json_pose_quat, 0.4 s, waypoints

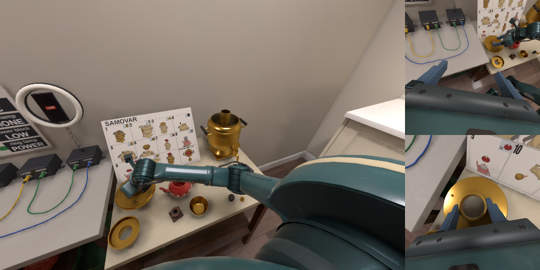R 526 8 72, 50 27 -82, 47 -88 -1, 59. L 389 353 316, 53 -48 -70, -67 -74 0, 110. Base. Camera 103 -48 569, 68 -44 -58, -55 -84 0
{"right": {"position": [0.526, 0.008, 0.072], "rotation": [0.075, -0.927, -0.229, -0.289], "gripper": 0.059}, "left": {"position": [0.389, 0.353, 0.316], "rotation": [0.139, 0.859, -0.331, 0.365], "gripper": 0.110}, "base": [0.000, 0.000, 0.000]}

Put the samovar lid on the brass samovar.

{"right": {"position": [0.527, -0.039, 0.148], "rotation": [0.075, -0.926, -0.229, -0.290], "gripper": 0.049}}
